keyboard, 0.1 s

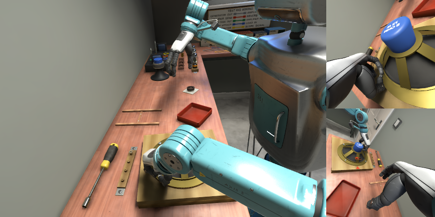R 50 247 674, 0 100 0, -77 0 -64, 81, tips 15 -1 124, 21 94 126, 4 95 126. L -51 434 320, 0 100 0, 72 0 -69, 0, tips 12 -38 106, 24 -55 108, 7 -44 76. Base. Camera 1310, -5 53 85, 100 10 0

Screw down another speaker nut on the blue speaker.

L> thumb -1 2 0 index 1 -3 0
